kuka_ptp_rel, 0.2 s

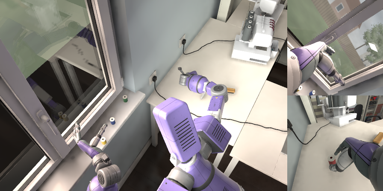R joints 69 82 -57 74 33 -68 153, 440 -735 41, 50 -38 -78, -61 -79 0, 25, tips 15 19 124, 15 74 125, 6 43 74, -10 40 67. L joints 117 43 -7 119 65 -90 120, 470 178 622, 48 -88 2, -88 -47 4, 96, tips 15 12 123, 21 -106 124, 4 -106 125, -13 -107 122. Torso joints 321. Camera -36 487 1557, 35 -47 -81, -84 -54 -4

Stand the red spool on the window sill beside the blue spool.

R: PTP_REL {A1 0.23, A2 -2.02, A3 0.17, A4 -2.88, A5 -0.88, A6 0.98, A7 -0.72}
R: GRIP(17.9)
R: SET_thumb({thumb_x 0.0, thumb_y 3.2, thumb_z 0.0})
R: SET_index({index_x -0.3, index_y -3.8, index_z 0.0})
